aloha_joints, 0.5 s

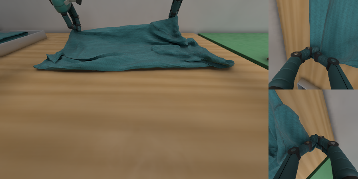R joints 95 38 -51 55 51 -74 55, 768 -186 118, 52 -6 -85, 79 -33 51, 0, tips 0 0 145, 12 2 146, -12 11 145. L joints 94 52 -68 57 -106 63 -151, 747 290 67, 45 1 -89, -89 0 -45, 0, tips 0 -1 143, 12 8 142, -12 -11 145. Torso joints 422. Base. Head 0 42. Camera 185 0 160, 74 0 -67, 0 -100 0
[1.648, 0.916, -1.184, 0.992, -1.856, 1.096, -2.643, 0.00, 0.000, -0.001, 0.143, 0.012, 0.008, 0.142, -0.012, -0.011, 0.145, 1.663, 0.668, -0.889, 0.965, 0.898, -1.297, 0.959, 0.00, 0.000, 0.000, 0.145, 0.012, 0.002, 0.146, -0.012, 0.011, 0.145, 0.422, 0.000, 0.000, 0.000, 0.002, 0.732]

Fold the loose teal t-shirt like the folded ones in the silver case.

[1.646, 0.915, -1.184, 0.992, -1.857, 1.095, -2.643, 0.00, 0.000, -0.025, 0.125, 0.012, 0.021, 0.134, -0.012, 0.009, 0.135, 1.688, 0.645, -0.912, 0.950, 0.792, -1.194, 0.964, 0.00, 0.000, 0.027, 0.125, 0.012, -0.021, 0.133, -0.012, -0.010, 0.135, 0.422, 0.000, 0.000, 0.000, 0.001, 0.732]
